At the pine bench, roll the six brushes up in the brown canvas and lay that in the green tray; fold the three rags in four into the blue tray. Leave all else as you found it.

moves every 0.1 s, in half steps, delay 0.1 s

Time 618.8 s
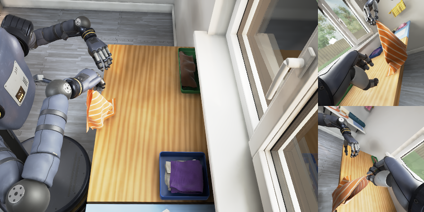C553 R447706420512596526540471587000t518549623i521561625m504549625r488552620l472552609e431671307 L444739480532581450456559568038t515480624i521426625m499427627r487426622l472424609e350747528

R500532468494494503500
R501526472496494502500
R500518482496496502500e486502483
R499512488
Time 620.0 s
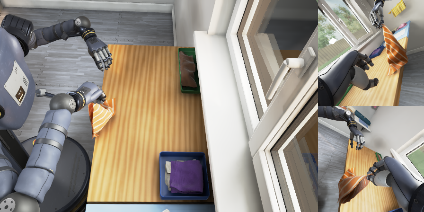C553 R447714413509597523537476590000t518549623i521561625m504549625r488552620l472552609e425675300 L444739480532581450456559568038t515480624i521426625m499427627r487426622l472424609e350747528

hold
hold
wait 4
L502502498504502502500r501500500
L505506493508508503500t500502500i500498500m500497500r501498500l500497500
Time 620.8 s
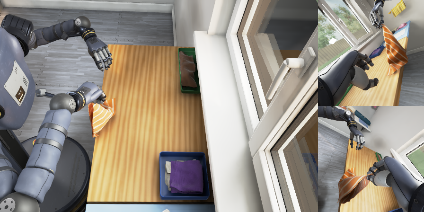C553 R447714413509597523537476590000t518549623i521561625m504549625r488552620l472552609e425675300 L445739480531581451456558568038t515480624i521426625m499427627r487426622l472424609e350747528

L511512487511514507500
R500500500 L516516482515518510500t500502500i500498500r501498500
L520520480521522510500t500503500i500497500m499496500r501498500l500498500
L518520480523522510500i500498500m499498500
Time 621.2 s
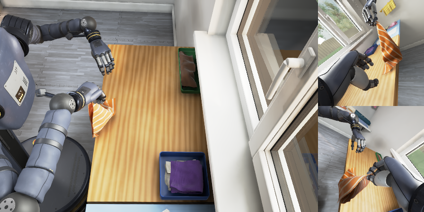C553 R447714413509597523537476590000t518549623i521561625m504549625r488552620l472552609e425675300 L447742477521588457461548579042t515482624i521424625m500425627r487423622l472421609e358743534

L518520480521522510500t500504500i500496500m499495500r501497500l500496500
L518520478521522508500t500502500i500498500m499498500l500498500
L518522478523522506500t500504500i500496500m499495500r501496500l500496500
L518522480523524506500t500502500i500498500m499498500r501499500l500498500
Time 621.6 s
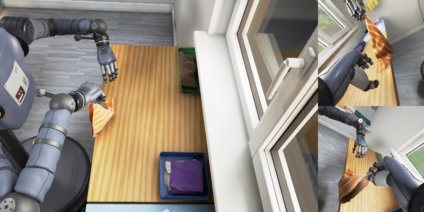C553 R447714413509597523537476590000t518549623i521561625m504549625r488552620l472552609e425675300 L450748472508595470474531591049t515485624i521421625m499421627r487420622l473418609e374736541

L516520478523524504500t500505500i500496500m499495500r501496500l500496500
L515522476525524503500t500502500i500498500m499498500r501499500l500499500
L515524476524524501500t500504500i500496500m499496500r501497500l500497500
L517524476524526499500i500498500m499498500
